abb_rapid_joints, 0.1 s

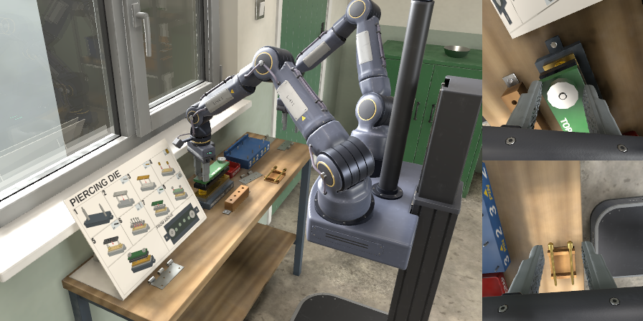R joints 28 24 12 111 -35 44 -81, 401 -339 172, 0 0 -100, -100 1 0, 40. L joints -36 68 -39 74 21 52 62, 564 66 121, 0 0 -100, 87 -49 0, 44. Torso joints 541. Base. Camera -135 1178 862, 39 -79 -46, -89 -45 1
T_ROB_R: MoveAbsJ [27.9,24.1,11.7,111.4,-35.5,44.2,-81.5], vmax, fine, tool0;
T_ROB_R: g_MoveTo 40.1;
T_ROB_L: MoveAbsJ [-35.6,67.6,-39.5,74.0,21.4,52.4,62.3], vmax, fine, tool0;
T_ROB_L: g_MoveTo 43.9;
Set_torso [540.6];
Set_base [0.0,0.0,0.0];

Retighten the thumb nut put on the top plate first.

T_ROB_L: MoveAbsJ [-35.6,67.5,-39.5,74.1,21.4,52.4,62.3], vmax, fine, tool0;
T_ROB_L: g_MoveTo 3.9;
